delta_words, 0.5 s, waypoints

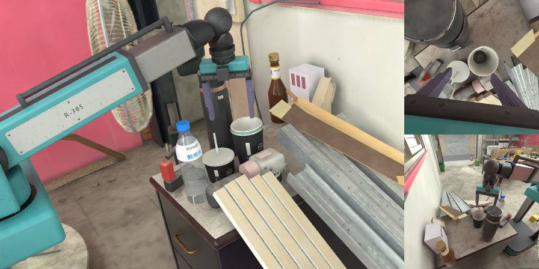R -7 524 1121, -1 100 4, 98 2 -20, 104. Camera 718, -8 45 89, 98 17 0

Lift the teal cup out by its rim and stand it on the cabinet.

R right 37 down 25 away 22 tipnear 2 ccw 1 tipright 1 open 1
